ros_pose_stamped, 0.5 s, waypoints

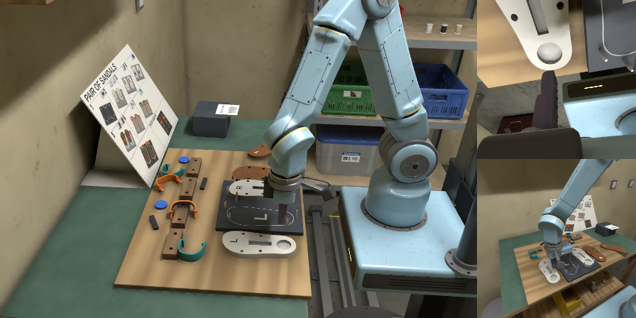R 359 188 93, 0 0 -100, -1 -100 0, 67. Camera 412 987 718, 5 -86 -52, -100 -6 2
pose: {position: {x: 0.3593, y: 0.1883, z: 0.0933}, orientation: {x: 1.000, y: -0.004, z: 0.001, w: 0.000}}
gripper: {position: 0.0674}

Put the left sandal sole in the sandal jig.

pose: {position: {x: 0.3552, y: 0.2325, z: 0.0594}, orientation: {x: 1.000, y: -0.004, z: 0.001, w: -0.002}}
